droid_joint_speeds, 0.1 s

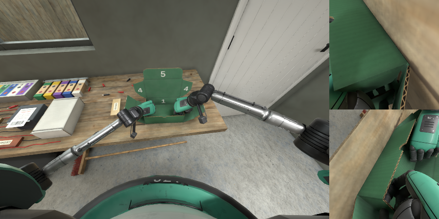R joints 53 45 -72 103 62 -56 -40, 462 -95 27, 31 -22 -93, 6 98 -21, 0, tips 16 36 105, 20 51 105, 6 45 62, -10 43 56, -22 42 51. L joints 17 38 -44 106 9 -34 -41, 516 113 16, 80 25 -55, -22 97 11, 0, tips 15 -35 106, 20 -49 106, 6 -46 64, -10 -44 56, -22 -42 51. Torso joints 334. Base. Head 1 50. Camera 92 1 534, 62 1 -79, 2 -100 0

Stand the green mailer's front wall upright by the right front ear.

[0.02, 0.00, 0.01, 0.04, -0.01, -0.04, 0.04, 1.00, -0.001, -0.010, 0.002, 0.002, 0.011, 0.011, 0.000, 0.000, 0.000, 0.000, 0.000, 0.000, 0.000, 0.000, 0.000, -0.17, -0.06, 0.13, 0.01, -0.30, 0.19, 0.05, 1.00, 0.000, 0.000, 0.000, 0.000, 0.000, 0.000, 0.000, 0.000, 0.000, 0.000, 0.000, 0.000, 0.000, 0.000, 0.000, 0.000, 0.000, 0.000, 0.00, 0.00, 0.00]
